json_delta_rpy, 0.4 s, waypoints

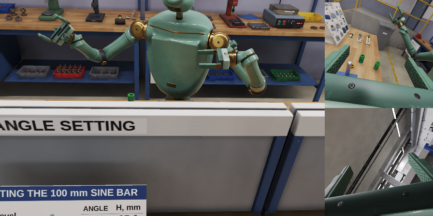R 562 -491 395, 80 -7 59, 48 -52 -71, 110. L 423 225 316, 33 -94 -7, -93 -33 13, 110. Base. Camera 1622 505 806, -79 -30 -53, -38 93 4

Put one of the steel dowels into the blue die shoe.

{"right": {"position": {"x": 99.7, "y": 23.7, "z": -112.8}, "rotation": {"roll": -1.1, "pitch": 29.6, "yaw": -12.0}}, "left": {"position": {"x": -0.1, "y": 0.3, "z": -0.2}}}
